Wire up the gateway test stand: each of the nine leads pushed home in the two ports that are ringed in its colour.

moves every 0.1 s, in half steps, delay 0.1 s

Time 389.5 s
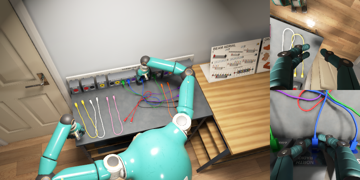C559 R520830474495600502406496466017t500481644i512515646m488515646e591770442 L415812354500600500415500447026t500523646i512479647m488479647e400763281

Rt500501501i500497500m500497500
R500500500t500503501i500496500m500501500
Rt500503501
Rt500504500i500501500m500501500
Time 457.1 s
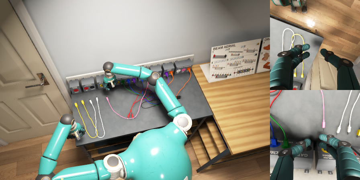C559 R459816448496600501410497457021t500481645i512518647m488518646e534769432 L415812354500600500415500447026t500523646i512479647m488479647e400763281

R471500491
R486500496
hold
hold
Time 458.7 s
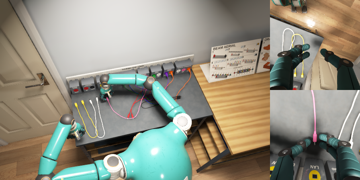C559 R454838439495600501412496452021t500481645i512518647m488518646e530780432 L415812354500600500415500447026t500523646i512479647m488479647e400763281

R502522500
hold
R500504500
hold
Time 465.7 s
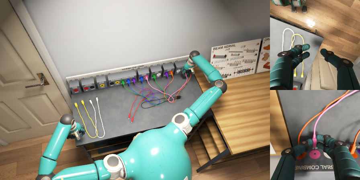C559 R608829490498600507404500473006t500487645i512510647m488510646e634764416 L415812354500600500415500447026t500523646i512479647m488479647e400763281

hold
hold
R497500504500498500500
R497500508500496500500
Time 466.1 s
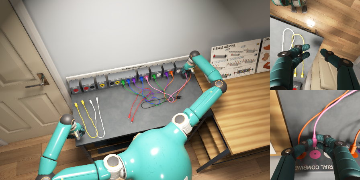C559 R608829490498600507404500474006t500487645i512510647m488510646e634764416 L415812354500600500415500447026t500523646i512479647m488479647e400763281

R496500510500496500500
R498500510
R498500510
R496500512
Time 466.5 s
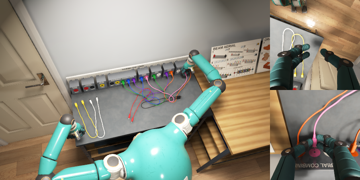C559 R608829492498600507404500472006t500487645i512510647m488510646e633765418 L415812354500600500415500447026t500523646i512479647m488479647e400763281

R496500514
R496500516
R498500514
R496500512t500516493i500486494m500488495
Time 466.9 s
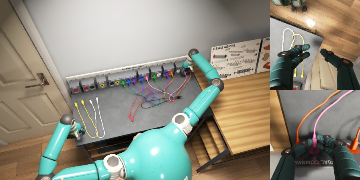C559 R607829494498600506404500472006t500487645i512511647m488510646e631766420 L415812354500600500415500447026t500523646i512479647m488479647e400763281

R496500510t500518491i500484493m500486494
Rt500520490i500483492m500485493
hold
hold
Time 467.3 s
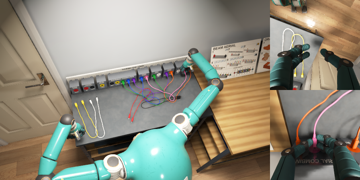C559 R607829495498600506404500472006t500487645i512510647m488510646e630767421 L415812354500600500415500447026t500523646i512479647m488479647e400763281

R496500512t500527484i500477487m500479489
R495498517502498500500t500529483i500475487m500477488
R495498519
R493500519t500529483i500475487
hold
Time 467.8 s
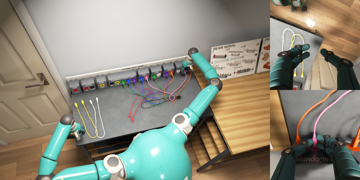C559 R607829496498600506404500471005t500488645i512510646m488510646e629768422 L415812354500600500415500447026t500523646i512479647m488479647e400763281

hold
R497500508t500522488i500480490m500482491
R498500502t500508497i500493498m500494498
R500500500t500499500i500501500m500501500
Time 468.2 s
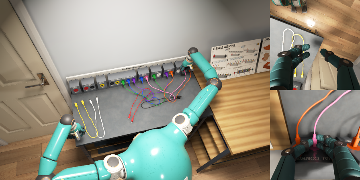C559 R606829497498600506404500471006t500488645i512510646m488510646e629768422 L415812354500600500415500447026t500523646i512479647m488479647e400763281

Rt500498500i500502500m500502500
Rt500497500i500503500m500503500
R500500500t500497500i500504500m500504500
R501490494t500495500i500506500m500507500
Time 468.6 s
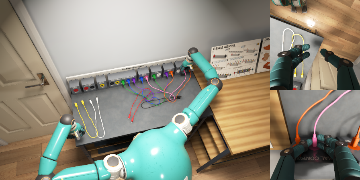C559 R606829497498600507404500471011t500485645i512513647m488512647e629767422 L415812354500600500415500447026t500523646i512479647m488479647e400763281

R502478486t500497500m500508500
R506460475i500503500m500504500
R510446461498502500500m500501500
R513440441496504499500
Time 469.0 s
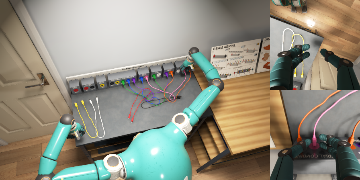C559 R607824494498600507404500471021t500481645i512518647m488519646e632765419 L415812354500600500415500447026t500523646i512479647m488479647e400763281

R518444424492506499500
R518460422492506499500
R517478432494506499500
R512492449494504499500
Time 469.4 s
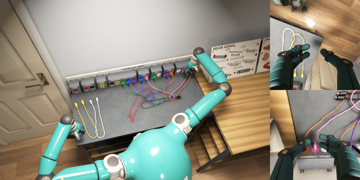C559 R611813479499600504403500474021t500481645i512518647m488519646e638759408 L415812354500600500415500447026t500523646i512479647m488479647e400763281

R507498469
R502500484
hold
R500500500
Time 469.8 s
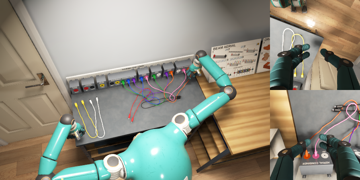C559 R613812471500600502403500476021t500481645i512518647m488519646e641757402 L415812354500600500415500447026t500523646i512479647m488479647e400763281

hold
hold
B501505504
B504513512
B507521520
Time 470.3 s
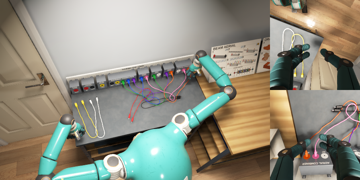C559 R612812471500600501403500476021t500481645i512518647m488519646e640757402 L415811354500600500415500447026t500523646i512479647m488479647e400763281

B508526526
B509529529
B509529528
B508526525
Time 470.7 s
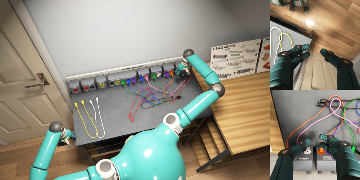C559 R589812473500600501405500469021t500481645i512518647m488519646e623757406 L401812342500600500420500441026t500523646i512479647m488479647e392763268

B506519519
B503511511
hold
hold
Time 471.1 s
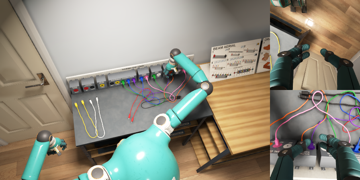C559 R570811473500600501407501463021t500481645i512518647m488519646e609757409 L390812331500600500423500436026t500523646i512479647m488479647e386763257

hold
hold
hold
hold
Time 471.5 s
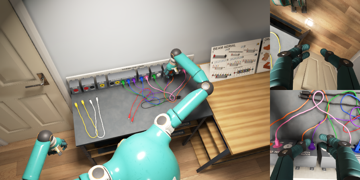C559 R571812473500600501407500463021t500481645i512518647m488519646e609757409 L392812331500600500423500436026t500523646i512479647m488479647e386763257

hold
R488502498 L507502507t500499500i500501500m500501500
R473502494 L516504517t500495498i500504499m500504499
R451502488 L527506533t500499500i500501500m500501500
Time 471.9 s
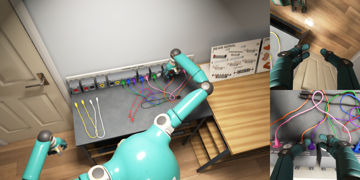C559 R570812473500600501407500463021t500481645i512518647m488519646e609757409 L392812332500600500423500436026t500522646i512479647m488479647e386764258

R432504483 L539506547t500494498i500504499m500504499
R410506480 L553510561t500501500i500499500m500499500
R393506475500502502500 L562514572i500500501m500500501
R383506474 L569514579500502500500t500502501
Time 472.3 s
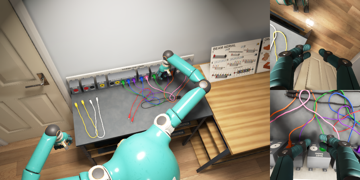C559 R556813469500600501407500463021t500481645i512518647m488519646e606759414 L400813341500600500423500436019t500518644i512482646m488482646e381767270

R379506471 L574516584e490516618
R377508471 L571526580e501516613
R377508471500502502500 L562536570i500500499m500500499e507520598
R379506471 L545544549
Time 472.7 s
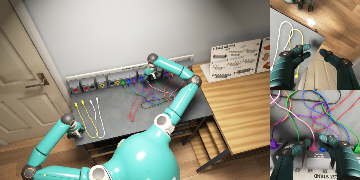C559 R530814463499600502407500464021t500481645i512518647m488519646e595764426 L416818359499600500423499437022t500520645i512481647m488481647e379771296

R379506471e411522553 L526550530500500498500
R377506471500502502500e402518547 L510542512
R377506471 L504528503
R379508471 L500514500
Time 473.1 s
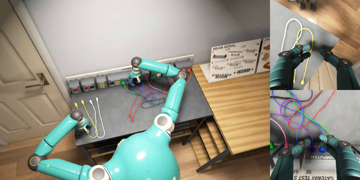C559 R503815457498600501406498466021t500481645i512518647m488519646e575770438 L422827367500600500423500437022t500520645i512481646m488481646e380776306

R379508471
R379508471500502502500
R379508471e388504503
R379508471502502502500
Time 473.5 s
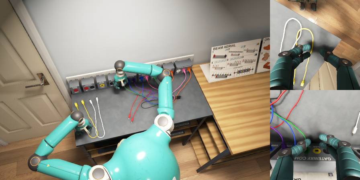C559 R476817451497600501406498467021t500481645i512518647m488519646e550774443 L422829367500600500423500437022t500520645i512481646m488481646e380777306

R381510471
R387522472
R395532474
R414540479502502502500
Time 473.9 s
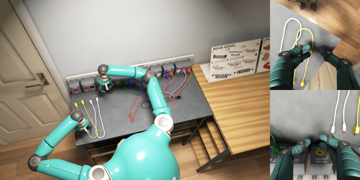C559 R450820444497600501405497468021t500481645i512518647m488519646e525775440 L422829367500600500423500437022t500520645i512481646m488481646e380777306

R438544484
R463536492
R478526497
R490514498
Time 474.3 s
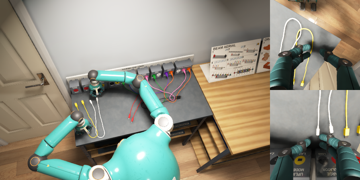C559 R436828441496600501405497468021t500481645i512518647m488519646e511780435 L422829367500600500423500437022t500520645i512481646m488481646e379777306

hold
hold
hold
hold
R500506498 L502510500500502500500
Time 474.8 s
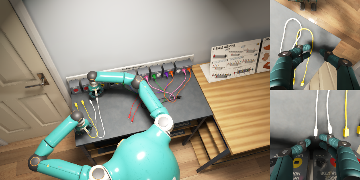C559 R434830440496600501405496468021t500481645i512518647m488519646e510781434 L422829367500600500423500437022t500520645i512481646m488481646e379777306

R499514494 L502518502t500496498i500503499m500503499
R499528492 L503532505500504500500t500499500i500502500m500502500
R499536492 L505542505500506500500t500494498i500504499m500504499
R499542492e502514500 L507546505t500489496i500508497m500508497
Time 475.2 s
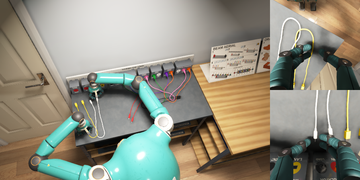C559 R434835439496600501405496468021t500481645i512518647m488519646e510783434 L423834368500600500421500439018t500518645i512483646m488483646e379780307

R499540492 L505544505500504502500t500502501i500499501m500499501
R499530496 L504534503t500505503
R500522498 L502524500t500507503
R500510500 L500510500
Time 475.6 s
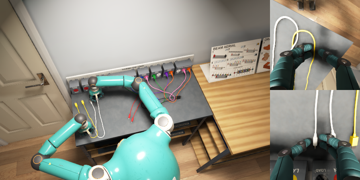C559 R434842438496600501405496468021t500481645i512518647m488519646e510786434 L424843369499600500420499441017t500517645i512484646m488484646e380785309

R500504500502500500500
L500500500
hold
Rt500503501i500495500m500496500 Lt500496500i500504500m500504500
R500504500t500504501 L500506500t500495500i500505500m500505500
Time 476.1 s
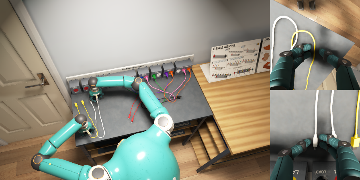C559 R434843438496600502405497468021t500481645i512518647m488519646e510787434 L424844369499600500420499441019t500519646i512483647m488483647e380785309

R500506500500502500500i500494500m500495500 L500510500t500495500i500505500m500505500
Rt500506500i500494500m500495500 Lt500495500i500506500m500506500
Rt500506500i500494500m500495500 Lt500495500i500505500m500505500
Rt500506499i500494499m500495500 Lt500495500i500506500m500506500
